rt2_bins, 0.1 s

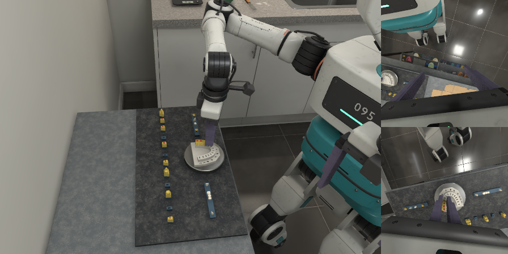R 367 -264 936, 0 0 -100, 70 72 0, 13. L 322 137 1094, 0 0 -100, 0 100 0, 128. Camera 746 226 1584, -38 -61 -70, -86 51 3

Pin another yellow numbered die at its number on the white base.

0 128 128 127 128 128 128 240 128 128 128 128 128 128 0
